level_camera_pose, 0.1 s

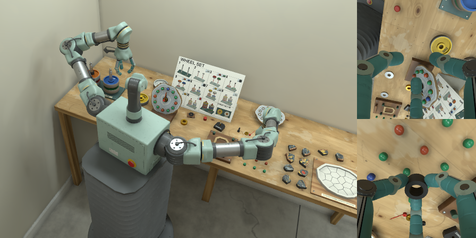R 573 1330 1182, 0 100 0, -97 0 23, 26, tips 0 -21 146, 18 11 146, -19 10 146. L -196 1098 1466, 0 100 0, -46 0 89, 42, tips 0 29 146, 25 -15 147, -25 -15 147. Base. Camera 1409, 7 70 71, 100 -10 0
R643832545500600500403500523026t500500500i500500500m500500500 L451774617500600500454500589042t500500500i500500500m500500500 B500500500

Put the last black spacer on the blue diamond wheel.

R634828561500600500401500512012t500509497i488493495m512493494 L451774616500600500454500589041
